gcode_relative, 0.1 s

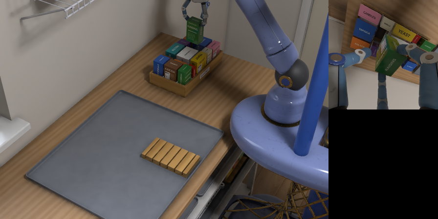R 539 -225 245, -1 3 -100, 11 99 3, 59, tips 0 -34 145, 35 16 146, -36 17 146. Base. Camera -266 1371 1273, 39 -65 -65, -85 -52 1

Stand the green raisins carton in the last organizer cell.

G91 G1 X0.7 Y-3.6 Z-8.9 A-0.2 B0.1 C0.6 S44.5
